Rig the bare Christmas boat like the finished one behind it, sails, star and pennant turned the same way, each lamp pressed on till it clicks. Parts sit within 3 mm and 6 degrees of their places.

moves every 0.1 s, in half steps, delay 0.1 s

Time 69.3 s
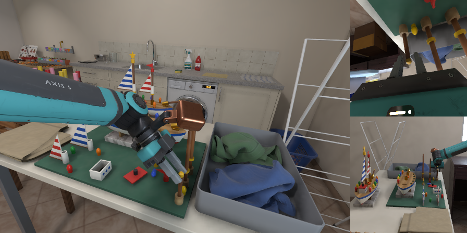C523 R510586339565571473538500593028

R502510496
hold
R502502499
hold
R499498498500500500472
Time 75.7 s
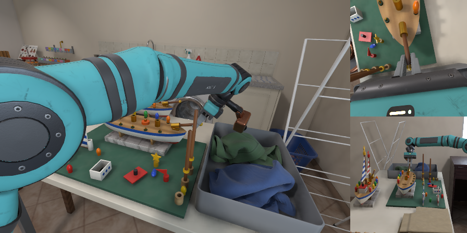C523 R523575400453587516532500595013

R487500502
R487500502
R487500502
R487500502
R487500502
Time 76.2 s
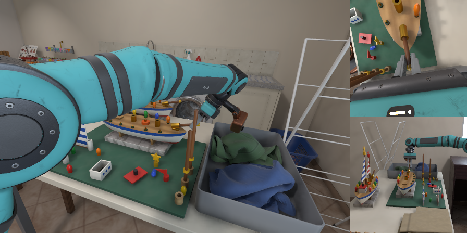C523 R521576401453587516532500595013

hold
hold
hold
R497496500500500500515
R499496498
hold
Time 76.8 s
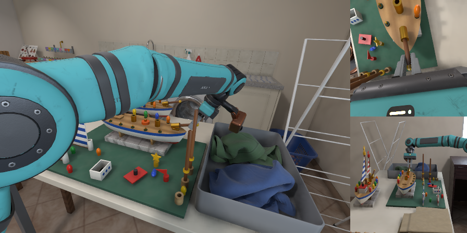C523 R520576401453587516532500595017

hold
hold
hold
R509488496
R523478491
R539464486
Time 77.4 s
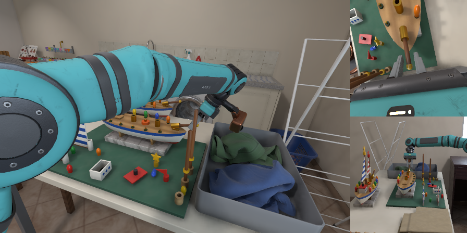C523 R521575401453587516532500595028

R546456481
R538444474499494496500
R524434468497488492500
R504418458497480485500
R493408443495476479500
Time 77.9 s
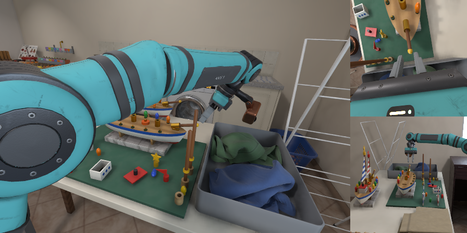C523 R530564396455588513528500596028

R483408433497470475500
R478416429495468474500
R475428429497468472500
R471438427497468472500
R466450420500468473500
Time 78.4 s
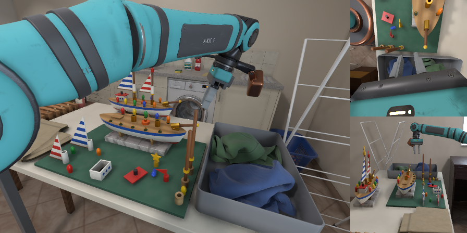C523 R526545381472596502504499600028

R460464415500466473500
R455488409503468473500
R454510407503468473500
R461538420505472476500
R468554439504478482500
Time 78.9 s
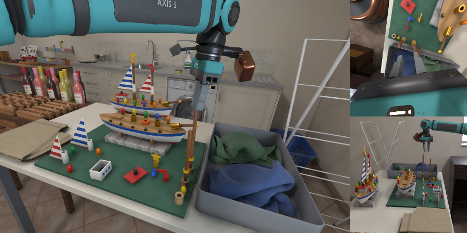C523 R517542361493600499478500598028

R480554465503486488500
R490542483
R496524495
R499512498
R497504500
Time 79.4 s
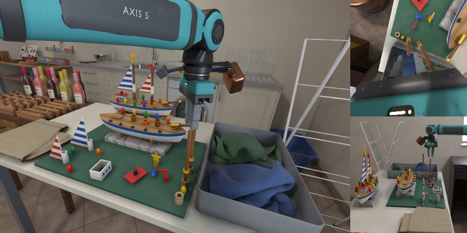C523 R514552354500600500470500595028

hold
hold
hold
R497510500
R497526500
R497544500
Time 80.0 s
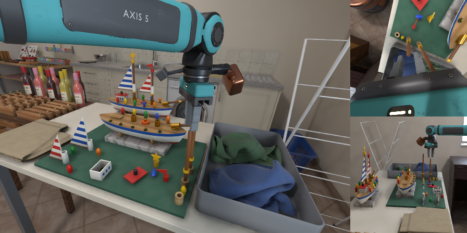C523 R514554354500600500470500595028

R499550498
R499544498
R499532498
R496518498
R496510498
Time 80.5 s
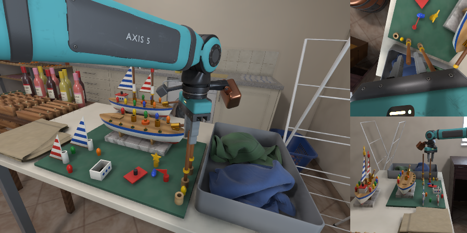C523 R514564355500600500470500595028

R497506500
hold
hold
hold
R498498497500500500472
hold
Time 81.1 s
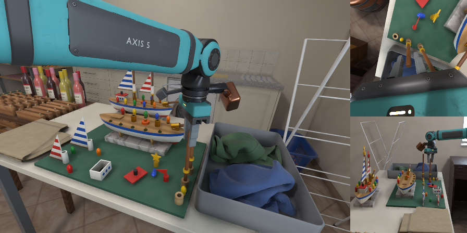C523 R514565355500600500470500595028

hold
R497498500
hold
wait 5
R497484500
R497468500
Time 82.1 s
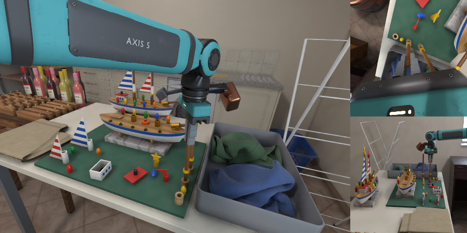C523 R514566354500600500470500595011

R497448502
R493436510
R480430534
R468430561
R458434581
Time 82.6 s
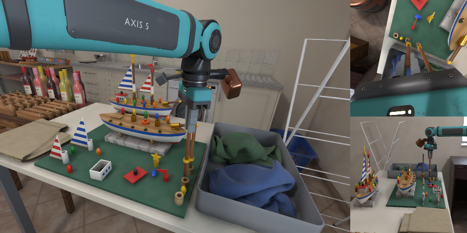C523 R513555357500600500470500595011

R453438592
R449442597
R449444599
R447448601
R447450601
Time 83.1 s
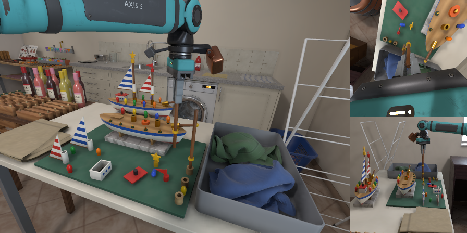C523 R503541378500600500470500595011

R446454602
R449456602
R449462602
R451472595
R458490575
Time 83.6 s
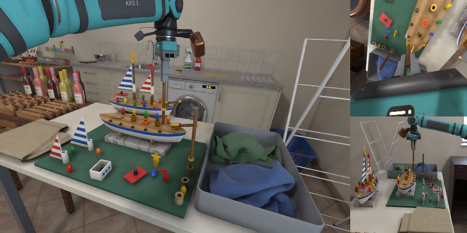C523 R491530402500600500470500595011

R472506550
R485514523
R495514506
R499510498
hold
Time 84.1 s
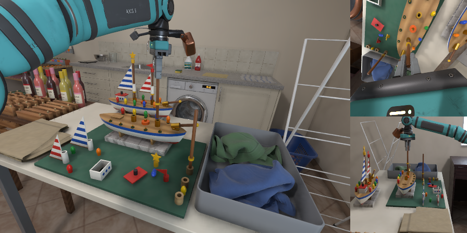C523 R485531413500600500470500595011

hold
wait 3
R500496497
hold
hold
hold
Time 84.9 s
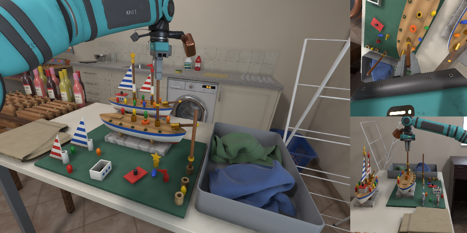C523 R485532413500600500470500595011

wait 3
R499498498
R500500497
R499504496
R499508496
R498508497
R499510498
R499510498
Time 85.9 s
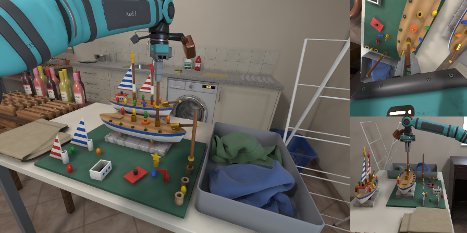C523 R485534413500600500470500595011

R499510498
R499510498
R499510498
R499510498
R499510498
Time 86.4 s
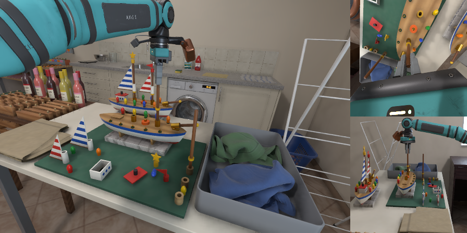C523 R485537413500600500470500595011

R499510498
R499510498
R498510497
R498510497
R499508498
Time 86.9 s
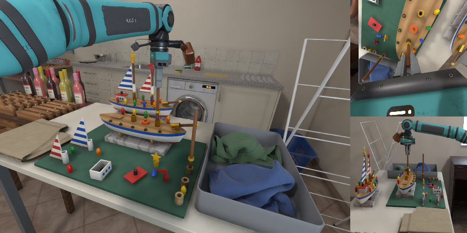C523 R485540413500600500470500595011

hold
hold
R499500498500500500517
R499498498
hold
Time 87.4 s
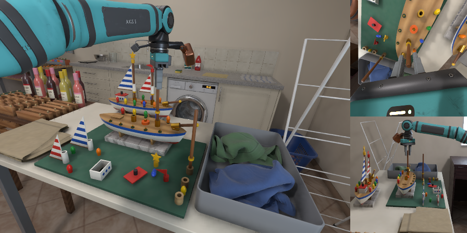C523 R485541413500600500470500595028

hold
hold
hold
hold
hold
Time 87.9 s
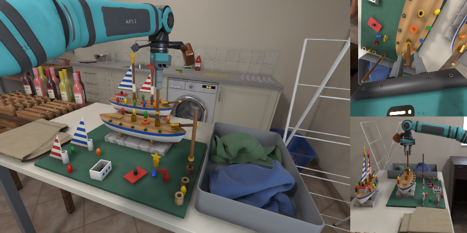C523 R485541413500600500470500595028

hold
hold
hold
hold
hold
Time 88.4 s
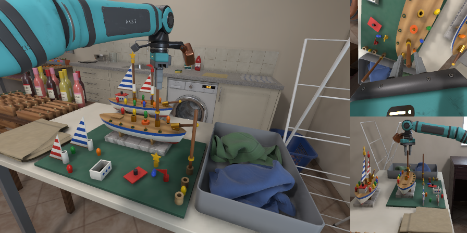C523 R485541413500600500470500595028

R499480498
R499462498
R499440498
R495434496
R481448491500502497500
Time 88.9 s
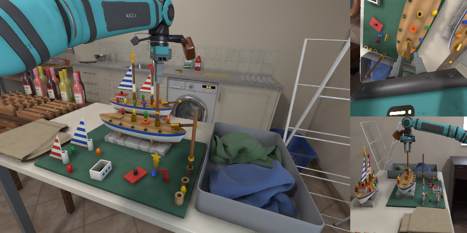C523 R485534413500600500470500595028

R459474485500504497500
R428502476501508494500
R403520469501512492494
R388534466503516488500
R385542465503518488500
